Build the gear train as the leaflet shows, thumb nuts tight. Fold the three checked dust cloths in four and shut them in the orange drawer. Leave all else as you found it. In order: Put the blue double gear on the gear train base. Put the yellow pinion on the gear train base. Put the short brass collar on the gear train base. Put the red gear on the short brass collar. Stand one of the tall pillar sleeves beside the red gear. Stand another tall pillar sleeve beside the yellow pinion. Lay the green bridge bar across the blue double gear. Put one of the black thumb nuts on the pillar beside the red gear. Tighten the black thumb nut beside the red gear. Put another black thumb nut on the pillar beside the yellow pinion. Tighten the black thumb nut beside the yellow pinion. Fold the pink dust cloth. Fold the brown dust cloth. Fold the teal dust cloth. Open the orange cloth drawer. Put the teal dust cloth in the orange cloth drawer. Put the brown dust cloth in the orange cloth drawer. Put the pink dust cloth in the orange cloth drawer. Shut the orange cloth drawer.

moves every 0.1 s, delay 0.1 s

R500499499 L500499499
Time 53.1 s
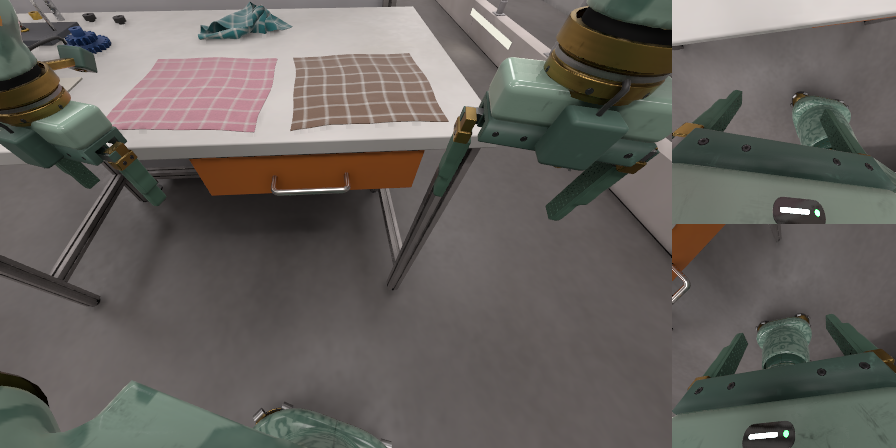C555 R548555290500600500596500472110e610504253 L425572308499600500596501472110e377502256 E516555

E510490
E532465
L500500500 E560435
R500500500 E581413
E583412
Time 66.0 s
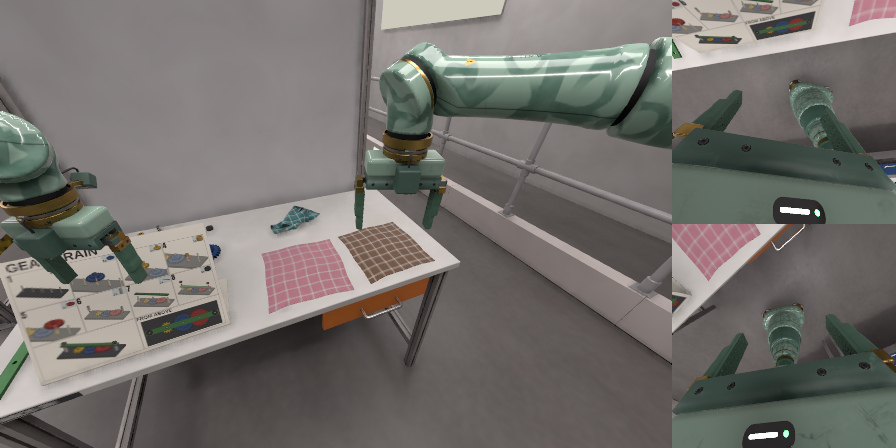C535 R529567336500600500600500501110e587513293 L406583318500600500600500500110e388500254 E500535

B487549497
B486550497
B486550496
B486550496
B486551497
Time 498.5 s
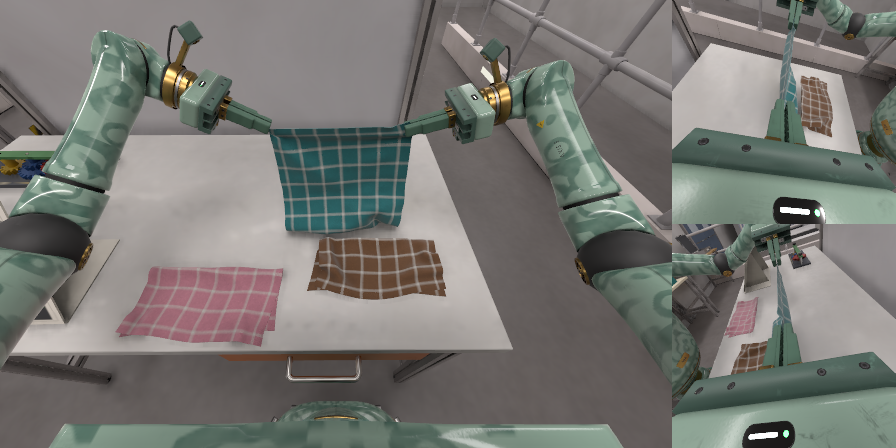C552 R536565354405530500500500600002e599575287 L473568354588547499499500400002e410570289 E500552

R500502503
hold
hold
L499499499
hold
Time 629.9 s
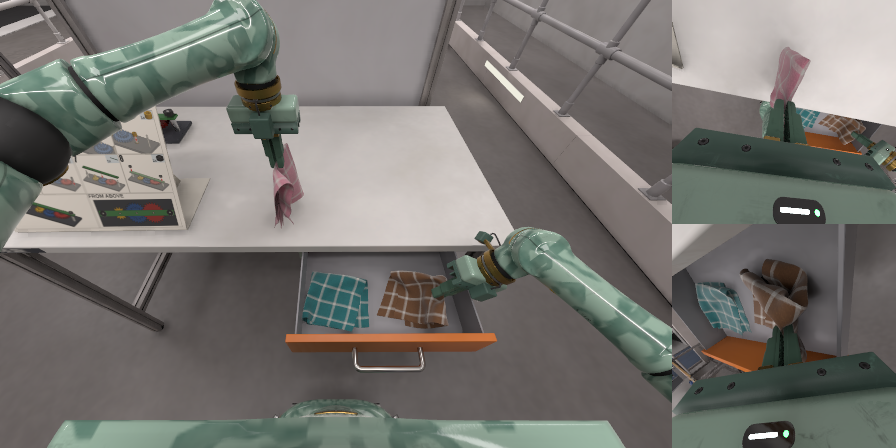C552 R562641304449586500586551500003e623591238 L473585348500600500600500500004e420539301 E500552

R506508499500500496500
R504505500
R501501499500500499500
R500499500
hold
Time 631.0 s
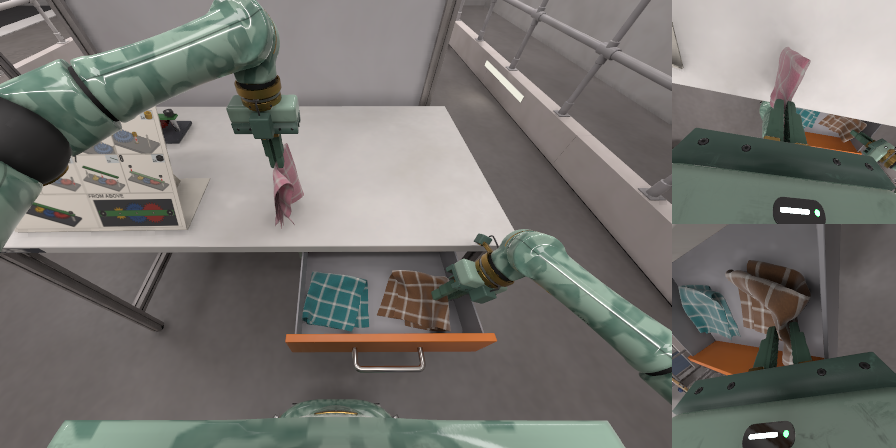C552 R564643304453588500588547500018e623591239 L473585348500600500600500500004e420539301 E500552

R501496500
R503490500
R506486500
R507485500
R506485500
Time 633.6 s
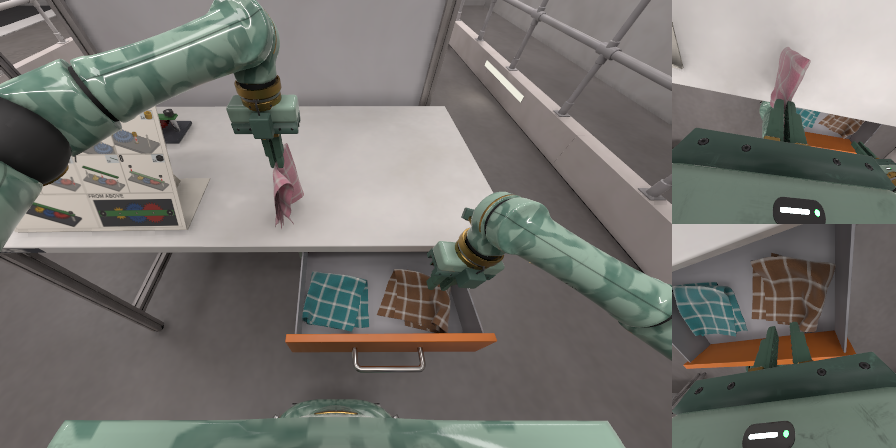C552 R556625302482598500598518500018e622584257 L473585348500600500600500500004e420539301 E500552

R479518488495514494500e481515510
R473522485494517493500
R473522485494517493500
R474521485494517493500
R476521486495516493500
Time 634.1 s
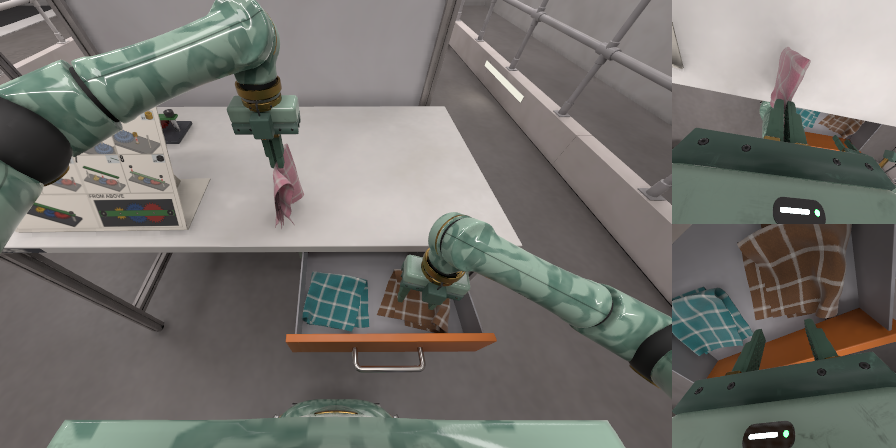C552 R544636295493600493596505471056e610591263 L473585348500600500600500500004e420539301 E500552

R485523490497510496500
R494524495499504499500
R500525498e493514487
R501524499e494513487
R500515499e496507492
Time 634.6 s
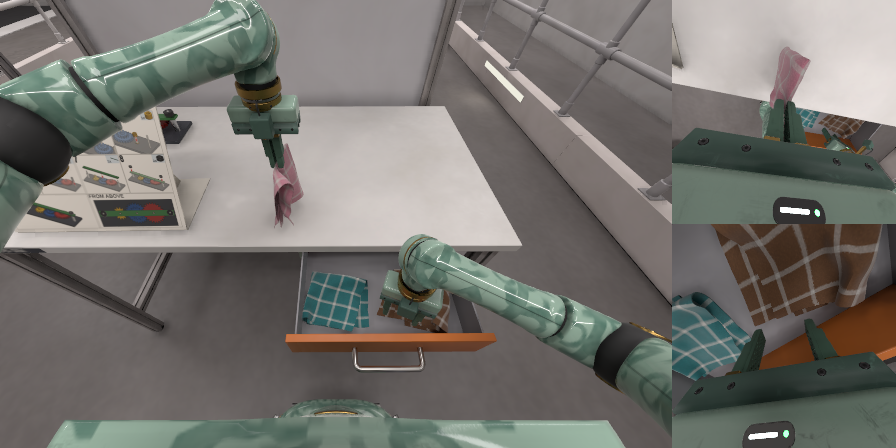C552 R540649293496599490593500462056e604598260 L473585348500600500600500500004e420539301 E500552

R500505500e498502497
hold
R500499500500500500500
R500499500
hold
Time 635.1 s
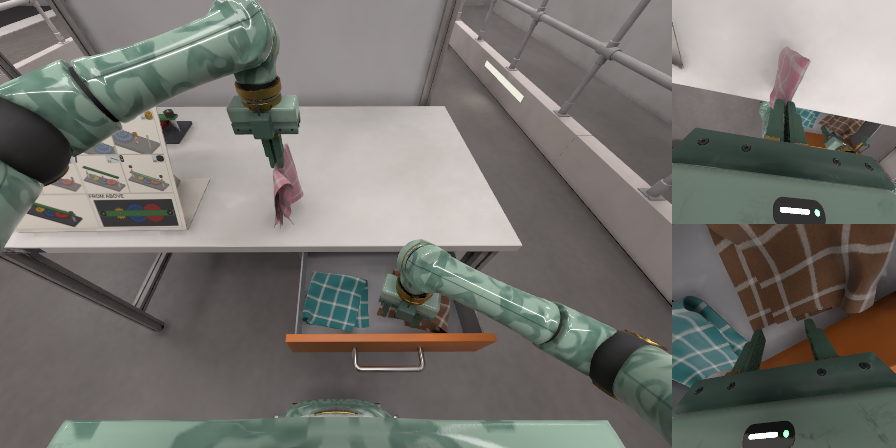C552 R540650293496599490593500462056e604599260 L473585348500600500600500500004e420539301 E500552

hold
hold
R500503500498500501500
R500505501497500501500
R500504500497500501500
R500501500
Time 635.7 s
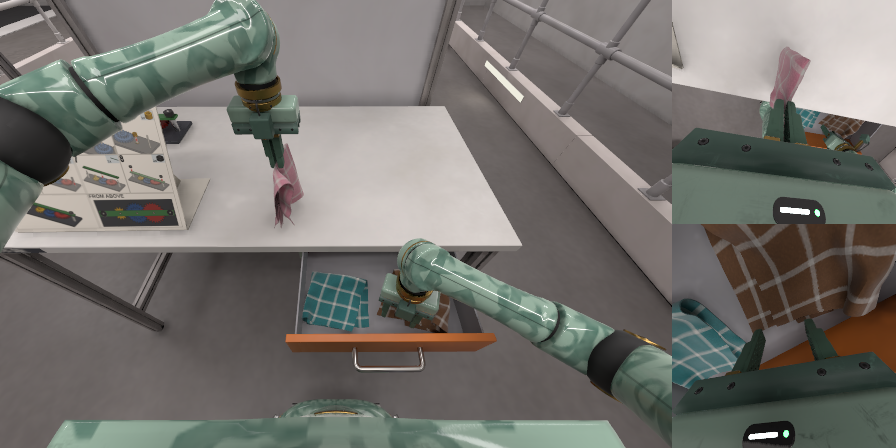C552 R540652293495599487593500462056e603599260 L473585348500600500600500500004e420539301 E500552

hold
hold
R500501500
R500502500
R500502500
R500502500
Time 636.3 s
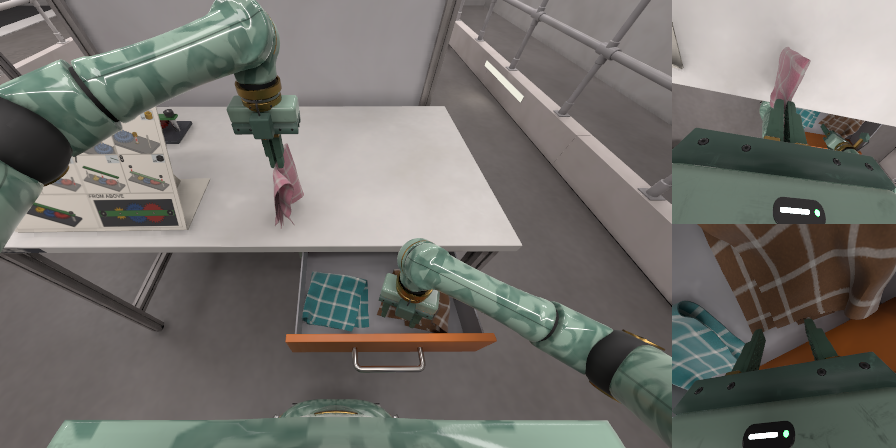C552 R540653293495599487593500462056e603599260 L473585348500600500600500500004e420539301 E500552

R500502499
R500502499
hold
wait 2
R500500500
R500501500
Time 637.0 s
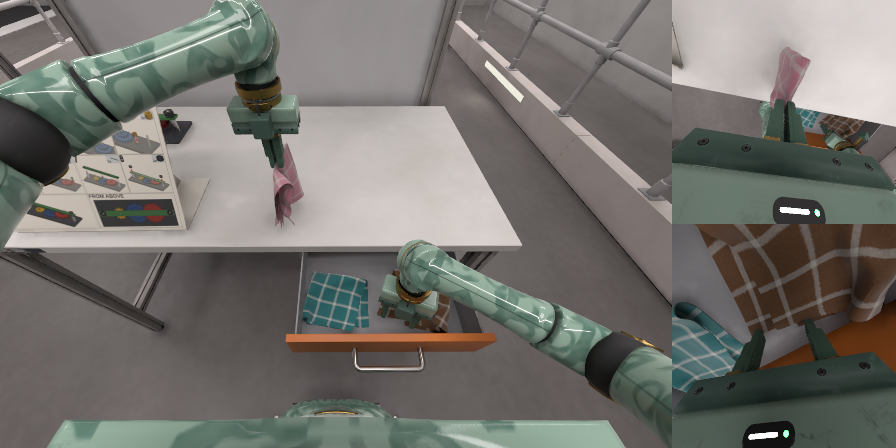C552 R540654293495599487593500462056e603599259 L473585348500600500600500500004e420539301 E500552

hold
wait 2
R500501500
R500502500
R500501499
hold
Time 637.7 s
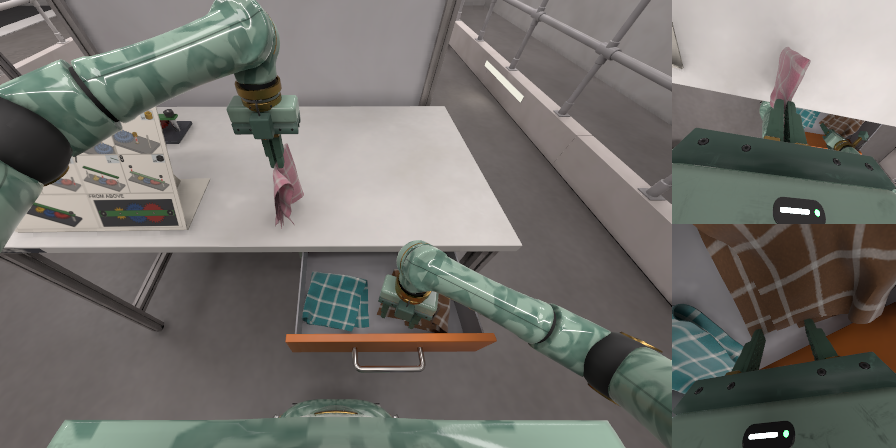C552 R540655294495599487593500462056e603600259 L473585348500600500600500500004e420539301 E500552

hold
hold
R500501500
hold
R500501499
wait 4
R500502500
hold
hold
R500501499500500500490
R500501499500500500490
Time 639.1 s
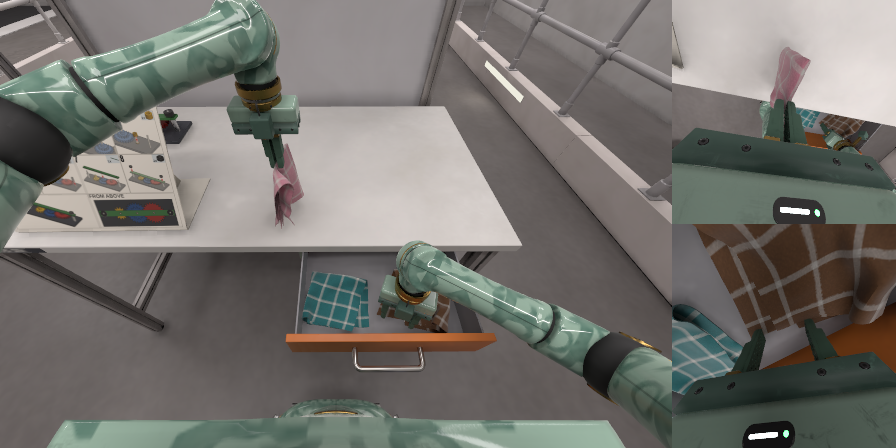C552 R540655294495599487593499462054e603600259 L473585348500600500600500500004e420539301 E500552

R500502499500500501490
hold
hold
hold
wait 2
R500501500500500500490
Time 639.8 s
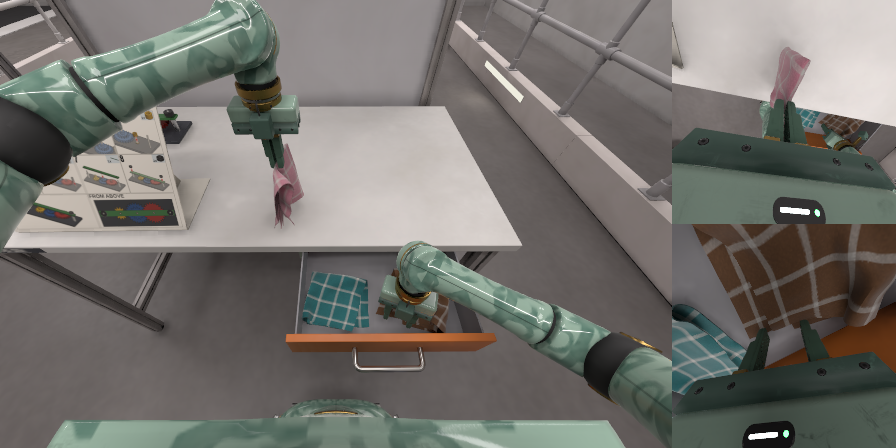C552 R540655294495599487593500462044e603600259 L473585348500600500600500500004e420539301 E500552

R500501500500500500490
R499502500500500501490
hold
R500502499
hold
hold
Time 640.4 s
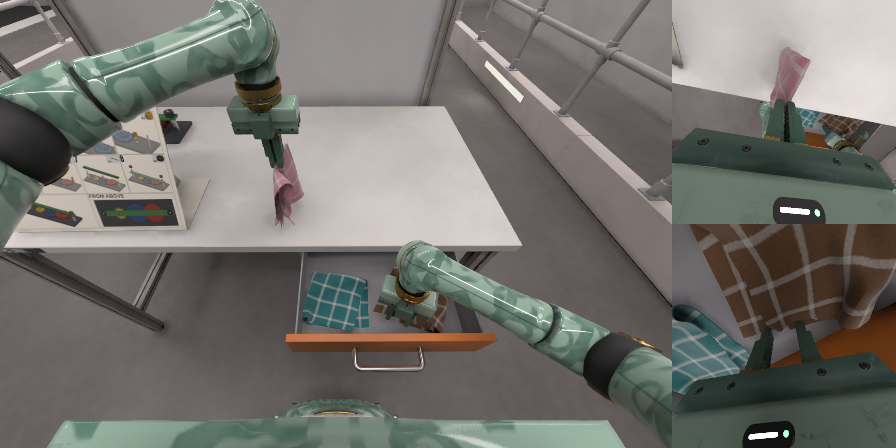C552 R540655294495599487593500462032e603600259 L473585348500600500600500500004e420539301 E500552

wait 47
R500502499500500500525
hold
hold
hold
hold
hold
hold
R500502499500500500500
R500502499500500499500
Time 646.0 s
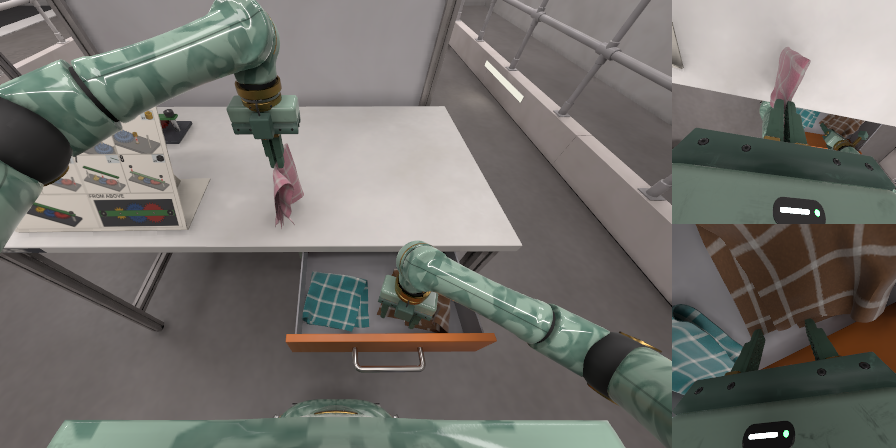C552 R540655294495599487593500462057e603600259 L473585348500600500600500500004e420539301 E500552

hold
R500503499499500499500
hold
hold
R501503499500500500490
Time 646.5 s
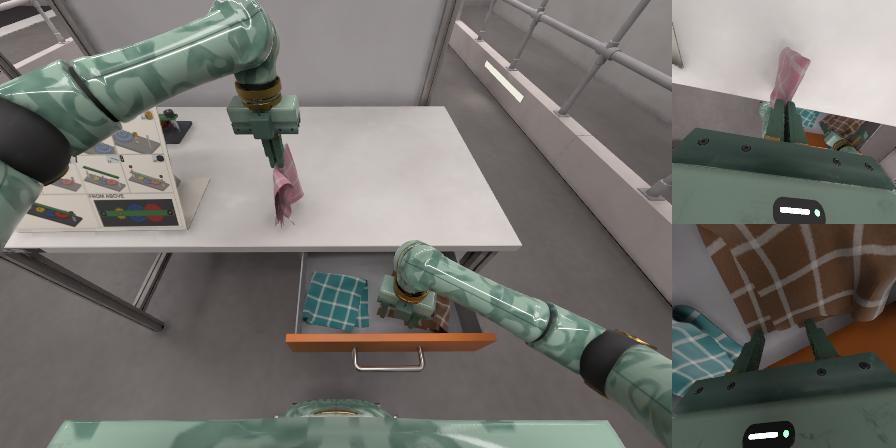C552 R540655294497599487593498462057e602600260 L473585349500600500600500500004e420539301 E500552

R501503499500500500490
R501503499499500500495
hold
hold
hold
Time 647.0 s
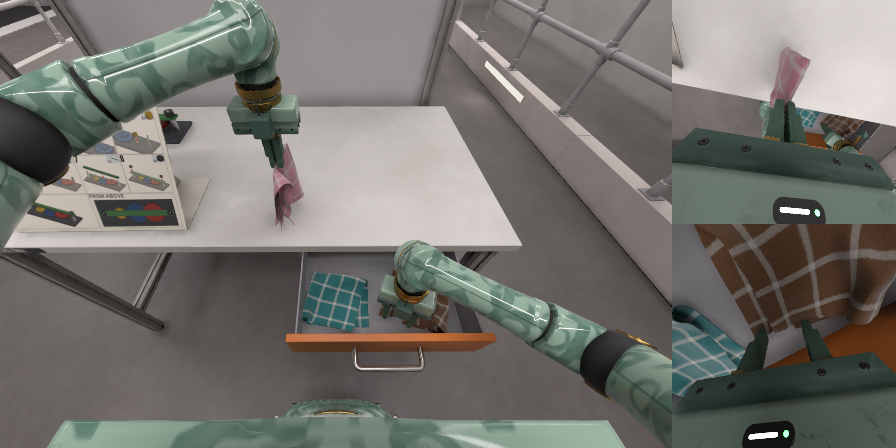C552 R540655294496599486593498462047e602600260 L473585349500600500600500500004e420539301 E500552

hold
R500503499
hold
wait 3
R499503499500500500514
R497503500
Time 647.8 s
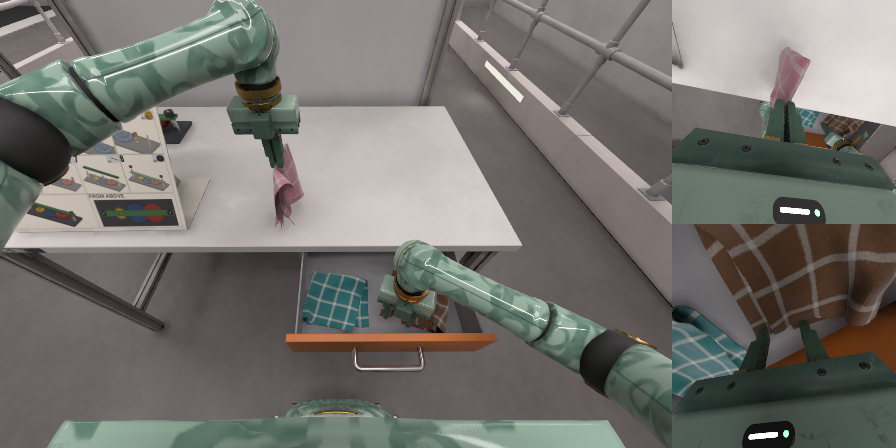C552 R540655294496599486592498462055e602600260 L473585349500600500600500500004e420539301 E500552

R496503501
R497503501
R498503500
hold
hold
R500498500
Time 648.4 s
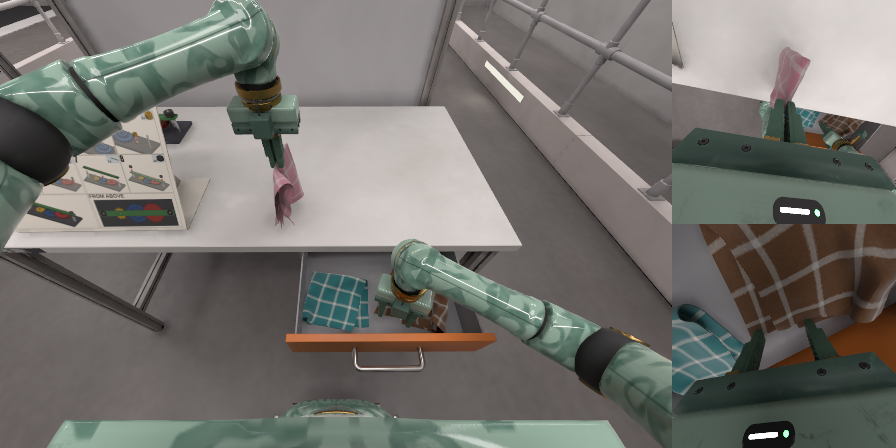C552 R538655294496599486592498462056e601600261 L473585349500600500600500500004e420539301 E500552

R500492500
R499488501
R500486503501499500500
R500485509503495499500
R501484516505491499500
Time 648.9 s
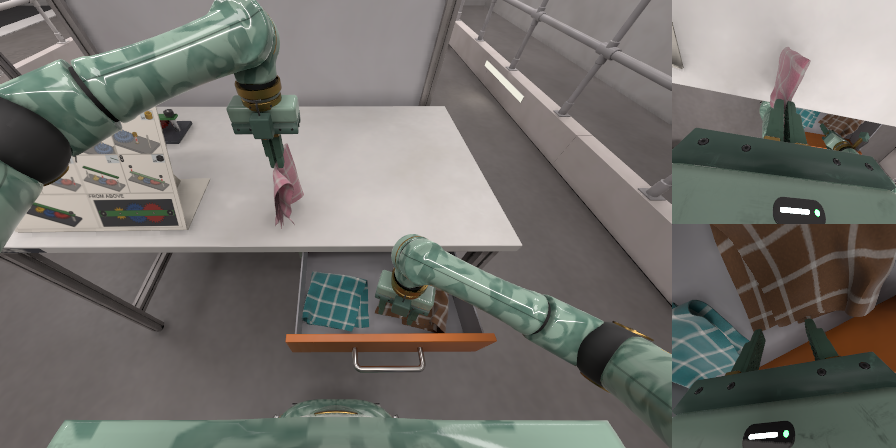C552 R538650295497599487593498463056e602598264 L473585348500600500600500500004e420539301 E500552

R501484519506489499500
R501483519506489499500e497495509
R500483519506488499500
R500484518506489500500
R500490511504493500500
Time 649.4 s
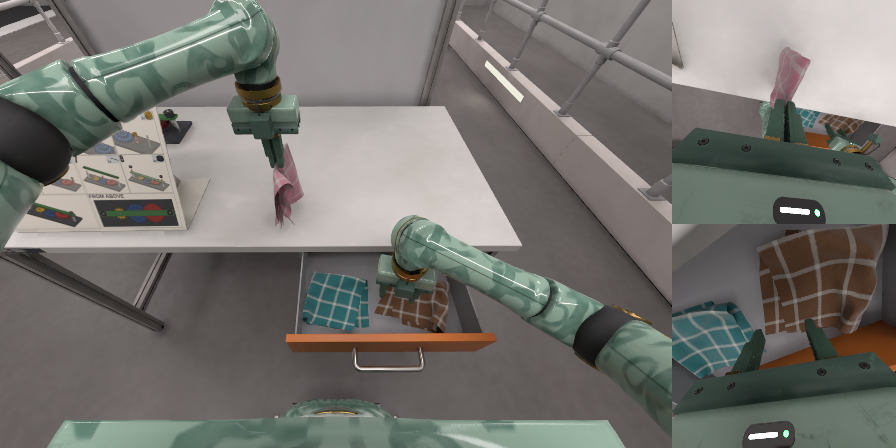C552 R539641305500600498598500483056e601595269 L473585349500600500600500500004e420539301 E500552

hold
hold
hold
hold
R501512500500503498477
R502523501499505496500
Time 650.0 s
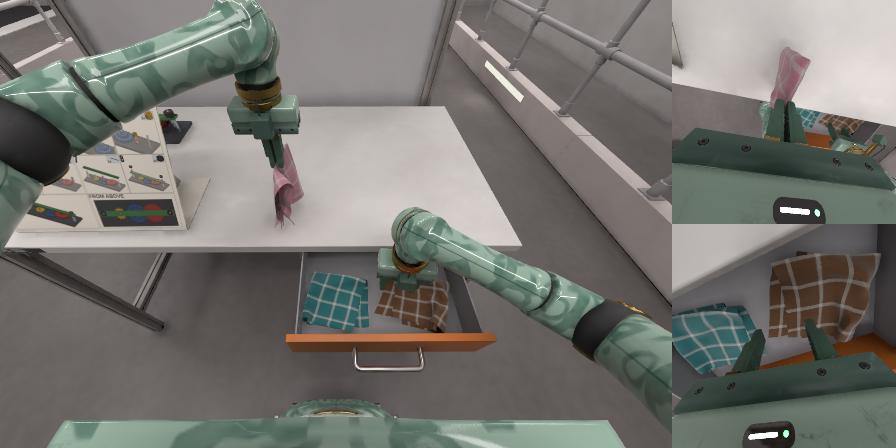C552 R539640307500600500599500486055e600595269 L473585348500600500600500500004e420539301 E500552

R503528501499505496500
R503525501500505496500
R502516500
hold
R500500500
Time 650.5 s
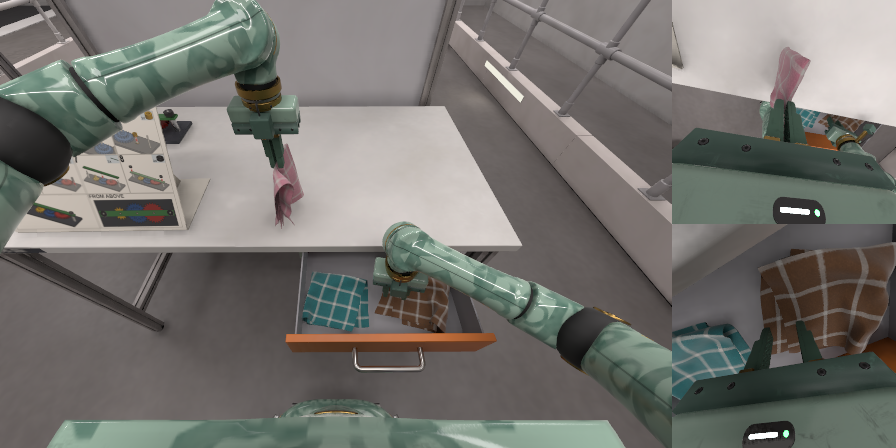C552 R540652308506600499597493479033e597598267 L473585348500600500600500500004e420539301 E500552

hold
hold
R500502500
R500504500
R499505499
R499505499
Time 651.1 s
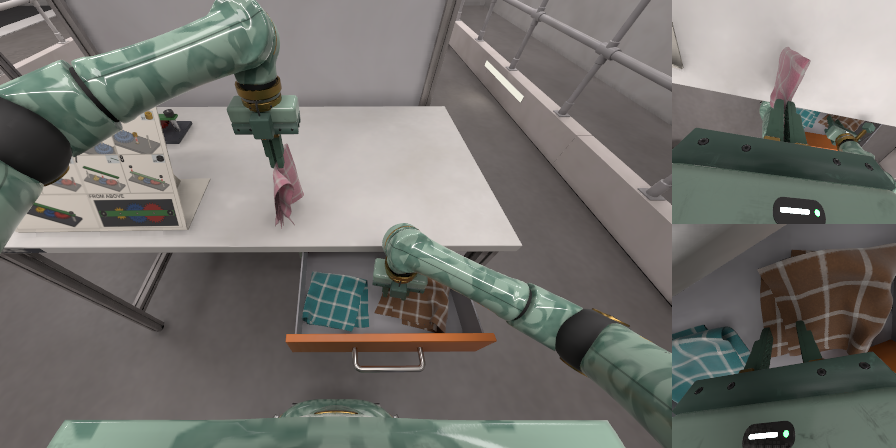C552 R540653308506600499597494478033e596599267 L473585348500600500600500500004e420539301 E500552

R500504499
R500504500
hold
hold
hold
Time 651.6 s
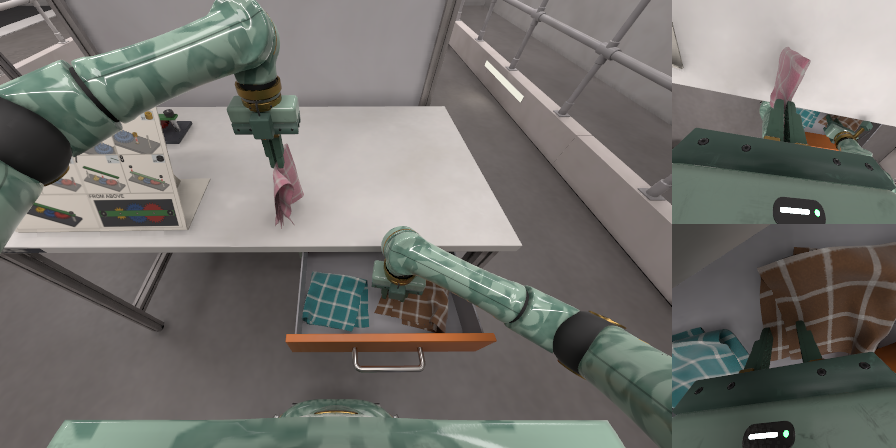C552 R540655308506600499597494479033e596599267 L473585349500600500600500500004e420539301 E500552

hold
hold
R501500500
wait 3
R500501499
R500502499
hold
hold
R500503499
hold
hold
R500503499499500500497
hold
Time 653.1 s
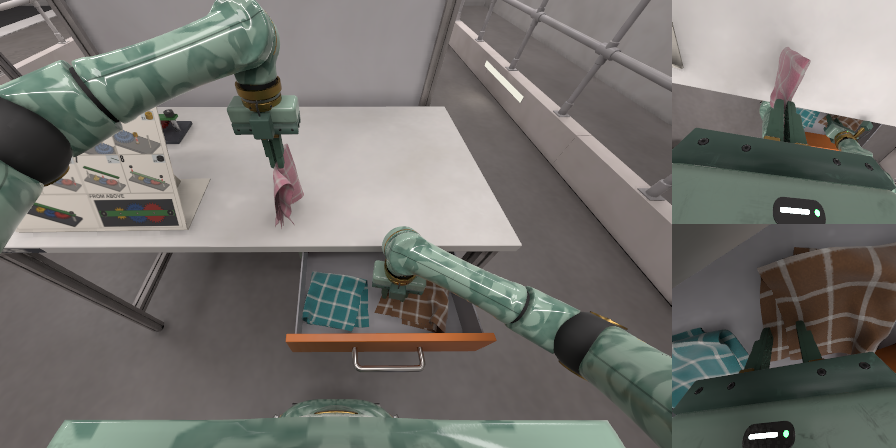C552 R540655308506600499598494479031e596599266 L473585349500600500600500500004e420539301 E500552

R501503499500500499497
hold
R501503499500500499497
hold
R501503499499500499497
